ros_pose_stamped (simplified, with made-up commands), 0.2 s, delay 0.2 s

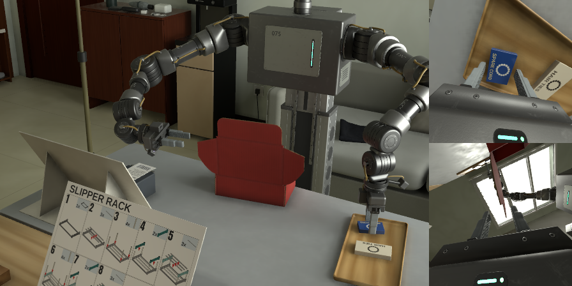R 563 -205 957, -14 99 0, -98 -14 15, 45. L 508 421 785, -1 0 -100, 93 37 -1, 63. Base. Camera 2063 701 1684, -82 -43 -39, -47 88 1
right_pose: {position: {x: 0.5635, y: -0.2048, z: 0.9572}, orientation: {x: -0.497, y: 0.503, z: 0.567, w: 0.423}}
right_gripper: {position: 0.0452}
left_pose: {position: {x: 0.5083, y: 0.4207, z: 0.7848}, orientation: {x: -0.560, y: -0.828, z: 0.002, w: 0.002}}
left_gripper: {position: 0.0630}
base: {forward: 0.0000, left: 0.0000, turn_left: 0.000}

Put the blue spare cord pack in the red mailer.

right_pose: {position: {x: 0.5632, y: -0.2049, z: 0.9572}, orientation: {x: -0.497, y: 0.503, z: 0.567, w: 0.423}}
left_pose: {position: {x: 0.5072, y: 0.4209, z: 0.7789}, orientation: {x: -0.560, y: -0.828, z: 0.000, w: -0.002}}
left_gripper: {position: 0.0570}
base: {forward: -0.0001, left: 0.0000, turn_left: 0.000}
